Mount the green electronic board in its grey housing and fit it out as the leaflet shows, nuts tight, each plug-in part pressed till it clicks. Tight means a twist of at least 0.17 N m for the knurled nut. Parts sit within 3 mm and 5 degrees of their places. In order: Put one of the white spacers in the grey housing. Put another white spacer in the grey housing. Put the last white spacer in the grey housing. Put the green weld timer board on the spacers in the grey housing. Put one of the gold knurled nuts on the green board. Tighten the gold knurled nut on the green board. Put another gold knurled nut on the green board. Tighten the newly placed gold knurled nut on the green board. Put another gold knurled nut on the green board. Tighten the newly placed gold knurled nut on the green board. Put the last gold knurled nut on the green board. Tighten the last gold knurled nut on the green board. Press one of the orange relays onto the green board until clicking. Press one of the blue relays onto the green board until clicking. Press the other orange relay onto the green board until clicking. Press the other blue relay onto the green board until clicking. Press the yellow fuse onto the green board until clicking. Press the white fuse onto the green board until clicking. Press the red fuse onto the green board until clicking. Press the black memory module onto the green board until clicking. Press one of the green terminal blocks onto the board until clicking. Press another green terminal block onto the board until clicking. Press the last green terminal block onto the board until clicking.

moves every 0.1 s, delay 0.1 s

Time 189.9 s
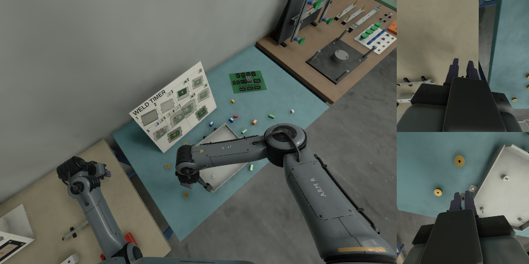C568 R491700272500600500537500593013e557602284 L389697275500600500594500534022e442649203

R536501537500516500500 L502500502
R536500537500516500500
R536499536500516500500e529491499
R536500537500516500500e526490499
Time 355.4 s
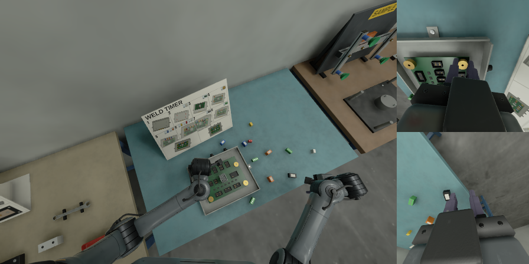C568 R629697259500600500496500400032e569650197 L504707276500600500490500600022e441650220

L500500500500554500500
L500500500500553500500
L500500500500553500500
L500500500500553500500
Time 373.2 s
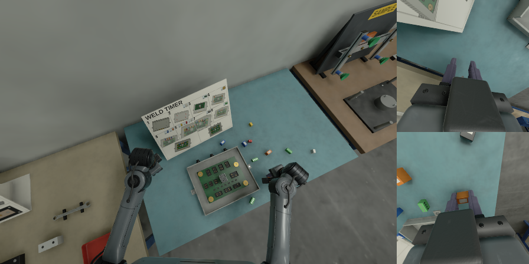C568 R592709270500600500539500408027e559649188 L450697283500600500565500424032e432649194

R462476506
R455484507
R451492507
R450497508
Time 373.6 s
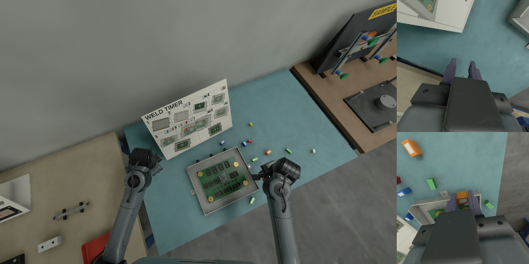C568 R577698272501600500539499408027e571648185 L450697283500600500565500424032e432649195

R450499508
R450500509
R449500509
R449500509
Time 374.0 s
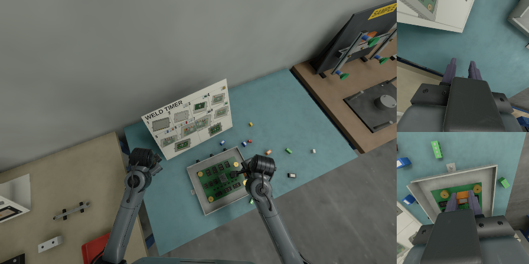C568 R555697276501600500539499408027e577648191 L450697283500600500565500424032e432649194

R450500509
R451500509
R456505508
R464511506
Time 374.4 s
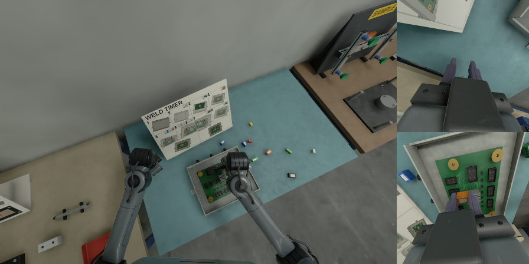C568 R533697279501600500539499408027e576650203 L450697283500600500565500424032e432649194

R477515503
R490515501
R498509500
hold
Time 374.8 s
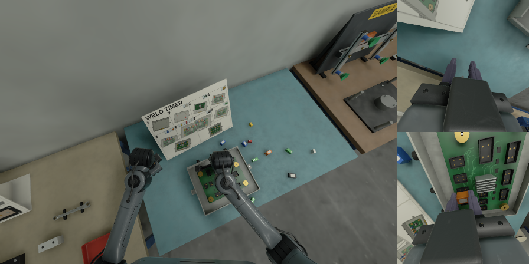C568 R523703281500600500539500408027e569651207 L450697283500600500565500424032e432649194

R500500501
hold
R500500500
R500503500
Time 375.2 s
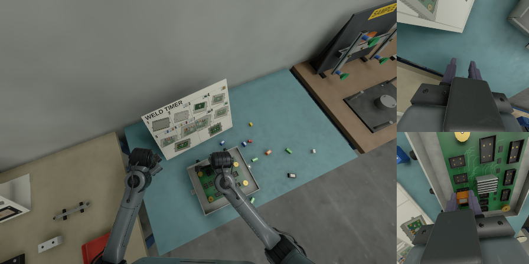C568 R522704281500600500539500408027e568651206 L450697283500600500565500424032e432649194

R501505500
R501507499
R500508500
R500509500
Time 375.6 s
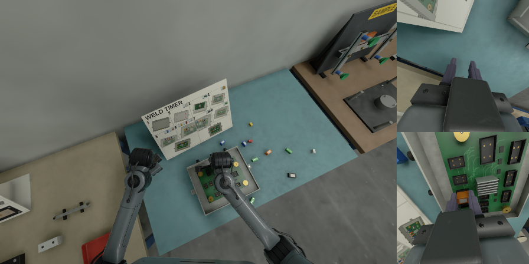C568 R523706281500600500539500408027e568651206 L450697283500600500565500424032e432649194

R500510500
hold
R500507500
hold
hold
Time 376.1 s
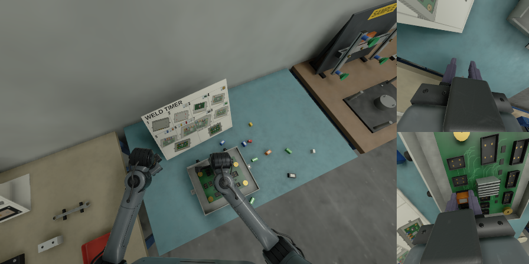C568 R522707281500600500539500408027e567651205 L450697283500600500565500424032e432649194

R500503500
R500500500
R500499500
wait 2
R500499500500500500515
R500499500500500500509
hold
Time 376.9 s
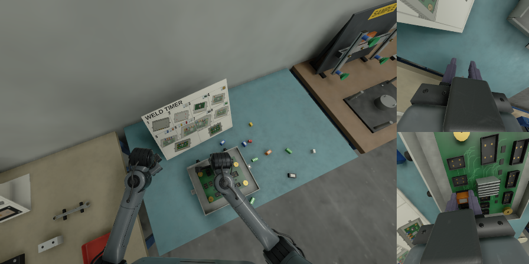C568 R523707281500600500539500408027e567651205 L450697283500600500565500424032e432649194

hold
hold
hold
hold
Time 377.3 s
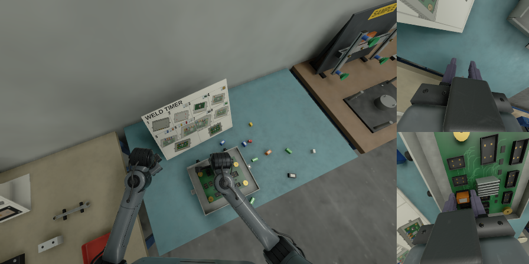C568 R523707281500600500539500408036e567651205 L450697283500600500565500424032e432649194

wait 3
R500491501500500500512
R501483501
R504486504
R507494506
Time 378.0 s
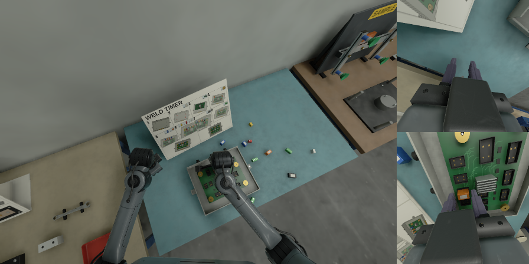C568 R523702282500600500540500408047e569651207 L450697283500600500565500424032e432649194

R508498506500499500500
R508500507
R512500510500498500500
R518500515500498500500
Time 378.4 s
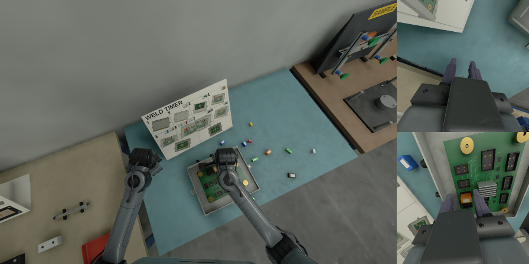C568 R527701285500600500541500409048e569651207 L450697283500600500565500424032e432649194

R527500523500497500500
R535500530500496500500
R539500534500495500500
R540500534500495500500 L500500500
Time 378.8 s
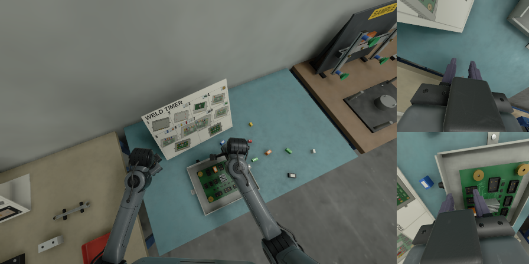C568 R537701294500600500545500411048e566651210 L450697283500600500565500424032e432649194

R538500532500496499500
R536502530501496499500
R534504529501496500500
R530506525500496500500
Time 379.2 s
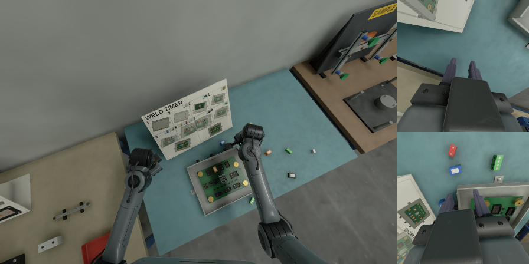C568 R556702310500600500552500414048e563650219 L450697283500600500565500424032e432649194

R521509519
R514511512501499499500
R507508505501499500500
hold
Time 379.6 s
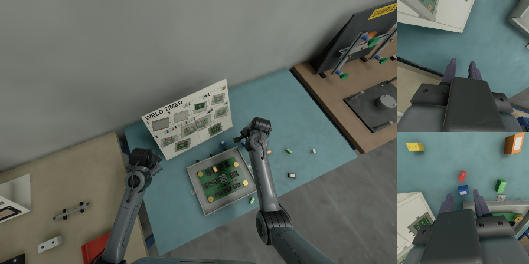C568 R565706317500600500555500416048e562648227 L450697283500600500565500424032e432649194

hold
hold
R500507500
R500513500500501499487
R499515499
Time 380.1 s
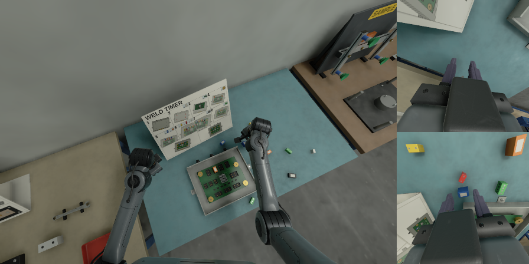C568 R565707317500600500555500416048e562648227 L450697283500600500565500424032e432649194

R499514499500500500500
R500508500
hold
hold
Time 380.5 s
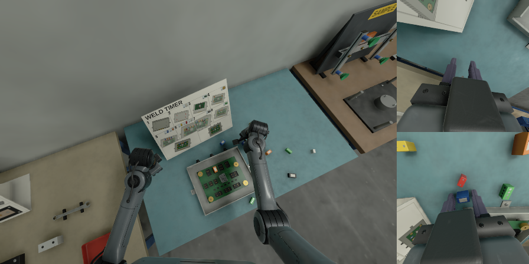C568 R565713317500600500554500416035e560648228 L450697283500600500565500424032e432649194

R500500500500500500481
hold
hold
hold
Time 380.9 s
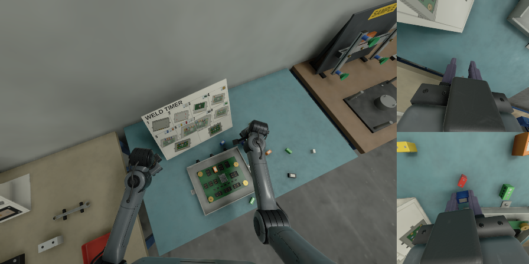C568 R565713317500600500554500416027e560648228 L450697283500600500565500424032e432649194

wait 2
R500491500
R500481499
R498471497500501500500
R494467493
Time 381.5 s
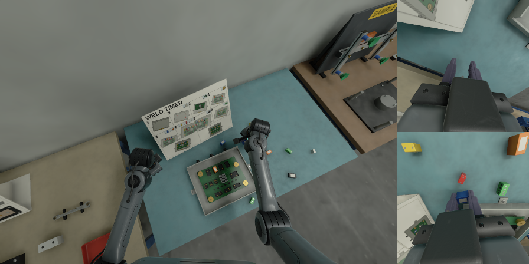C568 R565707317500600500554500416027e561648227 L450697283500600500565500424032e432649194

R487478486499502500500
R481493479499504500500
R474500471500505500500
R470501467500505500500
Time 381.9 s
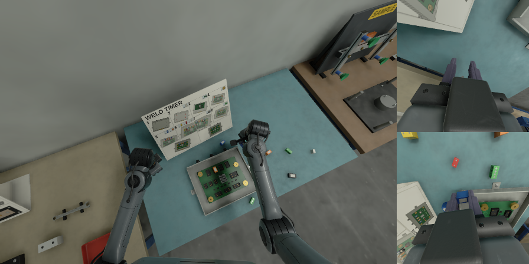C568 R558699309500600500550500414027e565649222 L450697283500600500565500424032e432649194

R470502467500506501500
R472502469500506501500
R474504472499505500500
R478506475499504500500
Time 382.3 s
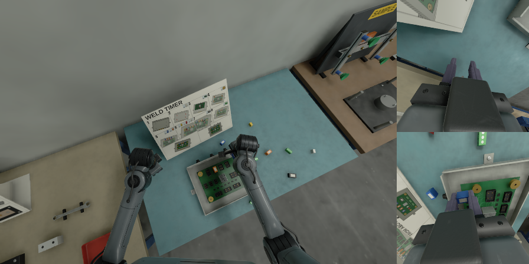C568 R545700295500600500543500410027e567651210 L450697283500600500565500424032e432649194

R484509483500503500500
R490510489
R495506495
hold
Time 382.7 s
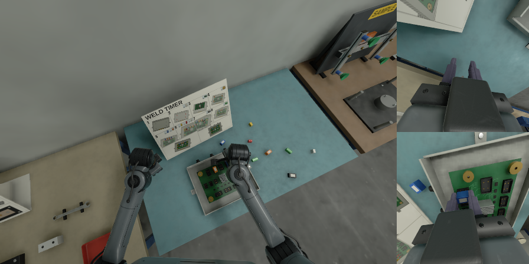C568 R539704288500600500540500408027e569651205 L450697283500600500565500424032e432649194

hold
hold
R500503499500501500500
R500506499
R500507499500501500500
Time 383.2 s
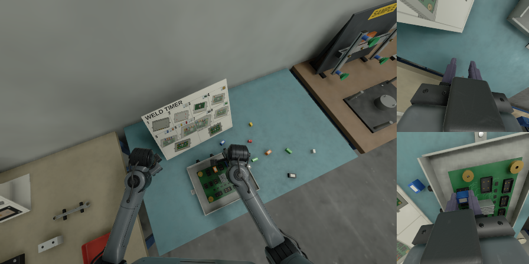C568 R539704288500600500539500408027e568651205 L450697283500600500565500424032e432649194

R500507500
R500509500
R500510500
R500508500
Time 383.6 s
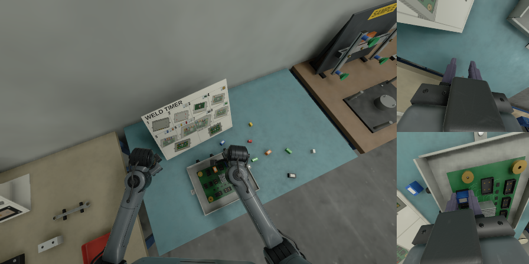C568 R539707288500600500538500408027e567651204 L450697283500600500565500424032e432649194

hold
hold
R500503500
R500500499
R500499500
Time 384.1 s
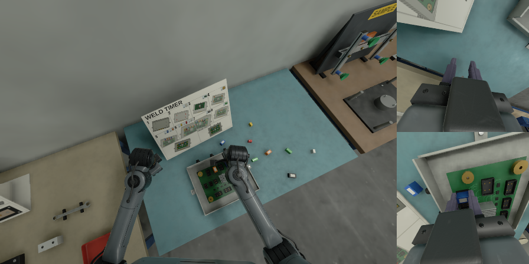C568 R539707288500600500538500408027e567651204 L450697283500600500565500424032e432649194

hold
hold
R500499500500500500515
R500499500500500500509
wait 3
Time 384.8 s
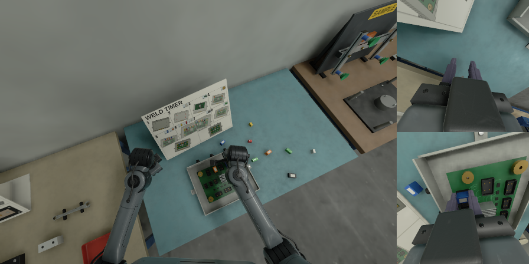C568 R539707288500600500538500408027e567651204 L450697283500600500565500424032e432649194

hold
hold
hold
R501491500500501500512
R504483501500502500500
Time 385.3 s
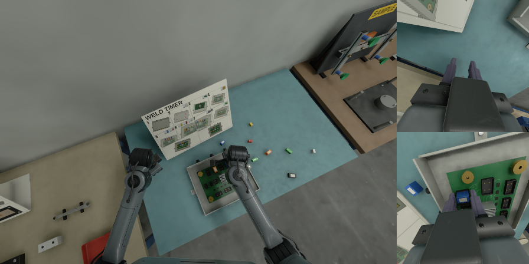C568 R539706288500600500538500407036e567651204 L450697283500600500565500424032e432649194

R512486504500508500500
R520494506500515500500
R524499507500517500500
R525500507500517500500
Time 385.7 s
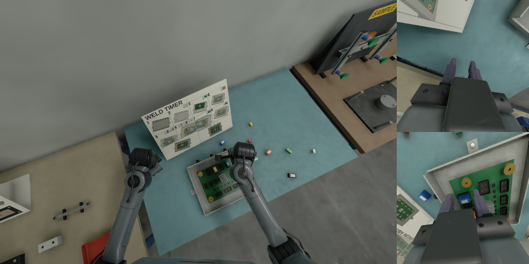C568 R545701290500600500523500403048e570650206 L450697283500600500565500424032e432649194

R524500507500518500500
R524500507500518500500
R524500508500517500500
R525500508500517500500
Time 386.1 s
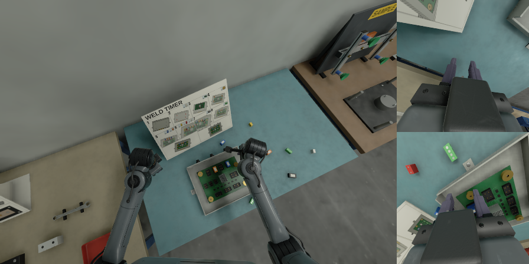C568 R555701292500600500499500400048e570650207 L450697283500600500565500424032e432649194

R525500507500517500500
R524500507500517500500
R524500507500518500500
R524500508500518499500
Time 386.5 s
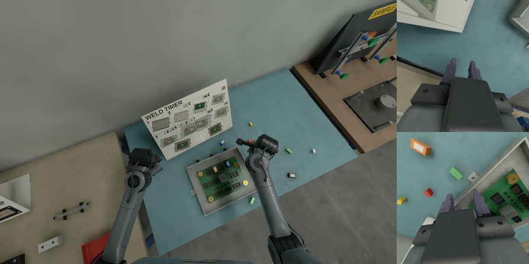C568 R567701296499600500470500405048e570650210 L450697283500600500565500424032e432649194

R524500507500517499500
R525500507500517500500
R524500507500517500500
R524501507500517500500
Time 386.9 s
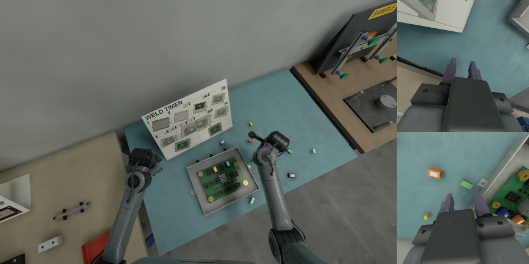C568 R578701299500600500445500417048e571650214 L450697283500600500565500424032e432649194

R524502507500517500500
R524502507500518500500
R524504507500518499500
R524506508500517499500
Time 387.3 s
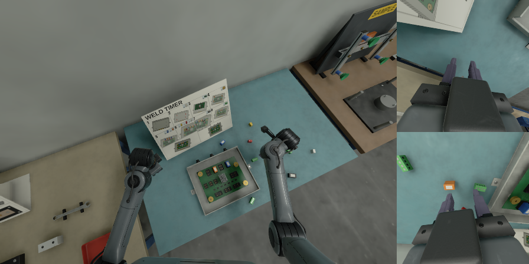C568 R589702302499600500424500435048e572649219 L450697283500600500565500424032e432649194

R519509506500513500500
R513510504500509500500
R507507502500505500500
hold
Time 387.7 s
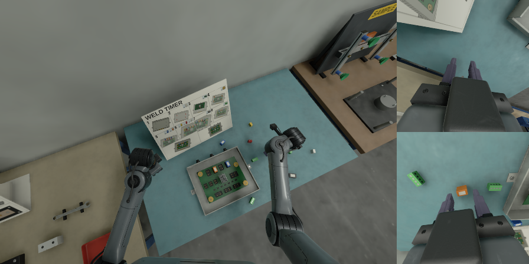C568 R596706305499600500414499449048e570648225 L450697283500600500565500424032e432649194

hold
hold
R500507499500498499500
R500513499500496499487
R499515500500496500500
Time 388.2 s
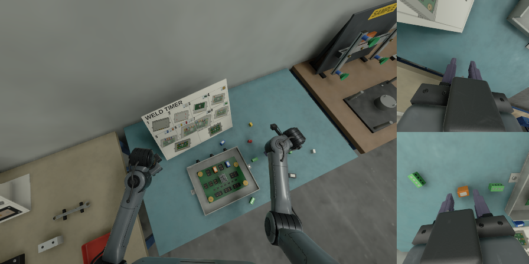C568 R597707305500600500414500449048e569648226 L450697283500600500565500424032e432649194

R500513500500497500500
R500508500500498500500
hold
hold
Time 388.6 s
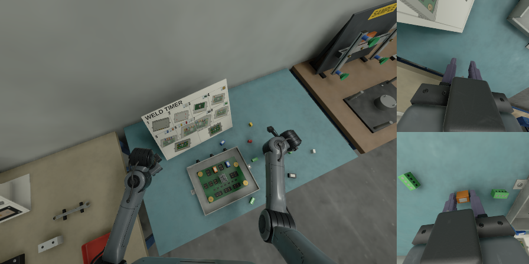C568 R596713304500600500417500444035e564648227 L450697283500600500565500424032e432649194

R500500500500500500481
hold
hold
hold
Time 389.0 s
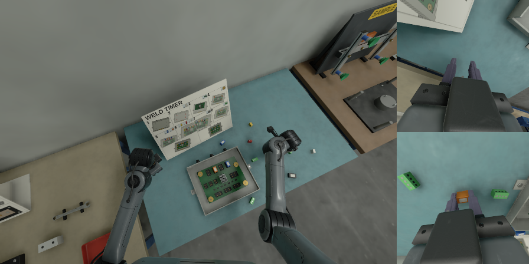C568 R596713304500600500417500444027e564648227 L450697283500600500565500424032e432649194

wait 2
R499490499500499500500
R497480499500498500500
R489473497500493500500
R478471494500487500500
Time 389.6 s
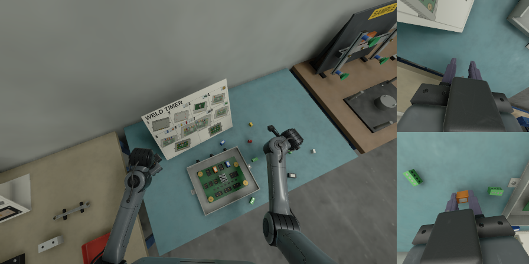C568 R596708304500600500418500443027e568649225 L450697283500600500565500424032e432649194

R472478490500483500500
R470487490500482501500
R470492491499482501500
R470495491499482501500
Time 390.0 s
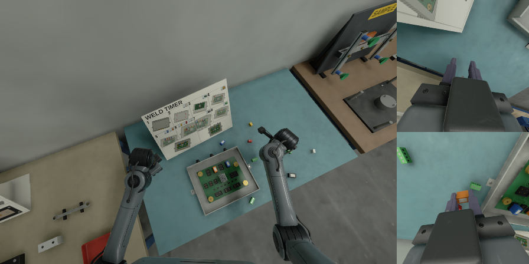C568 R583698300500600500436501423027e575649217 L450697283500600500565500424032e432649194

R471497491500483500500
R471499491500483500500
R471500491500482501500
R471500492500482501500
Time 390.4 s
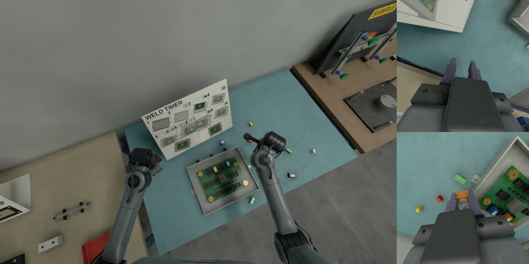C568 R570697296501600500459500409027e576649212 L450697283500600500565500424032e432649194

R470500491500483500500
R471500491500483500500
R471500491500482500500
R471500491500482501500
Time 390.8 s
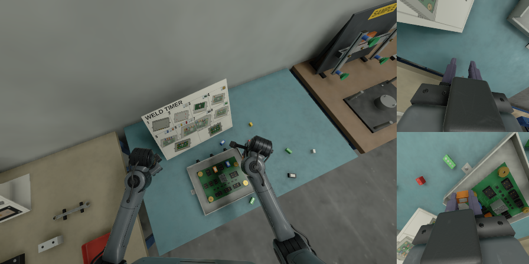C568 R558697293500600500482500402027e575650209 L450697283500600500565500424032e432649194

R471500491500482501500
R470500491500483500500
R471500491500483500500
R471501491500482500500
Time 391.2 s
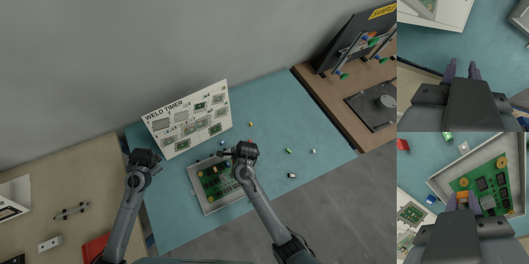C568 R544697288500600500512500401027e574650207 L450697283500600500565500424032e432649194

R471505491500483500500
R474510492500484501500
R482514495500489501500
R491516497500495500500
